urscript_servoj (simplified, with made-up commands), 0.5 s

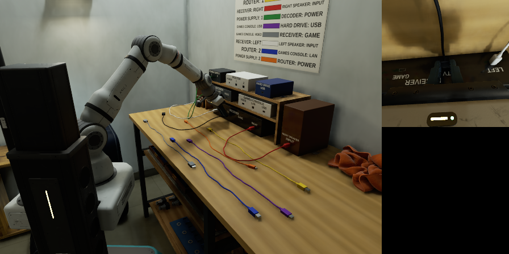R joints 41 42 84 -26 25 41, 586 -514 49, 27 -48 -83, 87 49 0, 19. Torso joints 353. Base. Camera -763 -423 491, 93 6 -36, 5 -100 -3
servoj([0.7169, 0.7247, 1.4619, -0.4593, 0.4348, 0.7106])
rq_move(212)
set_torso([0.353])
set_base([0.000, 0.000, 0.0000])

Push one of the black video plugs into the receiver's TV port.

servoj([0.7222, 0.7479, 1.4233, -0.4490, 0.4424, 0.6942])
rq_move(255)
